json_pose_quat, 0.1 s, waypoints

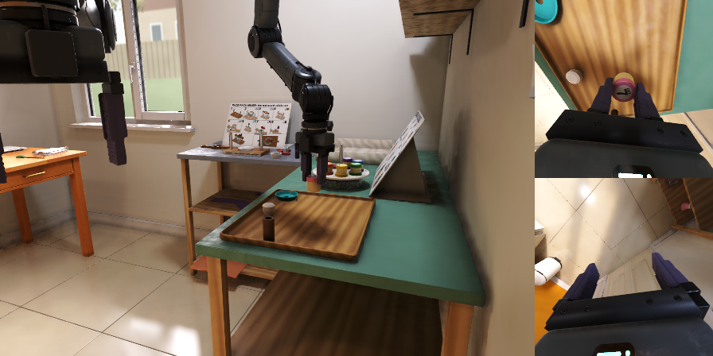R 442 -399 306, 0 0 -100, 0 100 0, 94. L 217 222 131, 0 0 -100, 99 10 0, 38. Base. Camera 834 -465 374, -74 62 -26, 65 76 -2
{"right": {"position": [0.442, -0.399, 0.306], "rotation": [0.000, 0.000, -1.000, -0.001], "gripper": 0.094}, "left": {"position": [0.217, 0.222, 0.131], "rotation": [0.001, 0.670, 0.742, 0.001], "gripper": 0.038}, "base": [0.000, 0.000, 0.000]}

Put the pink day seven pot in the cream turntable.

{"right": {"position": [0.443, -0.400, 0.307], "rotation": [0.000, 0.000, -1.000, 0.000]}, "left": {"position": [0.163, 0.306, 0.156], "rotation": [0.001, 0.658, 0.753, -0.001], "gripper": 0.001}, "base": [0.000, 0.000, -0.001]}
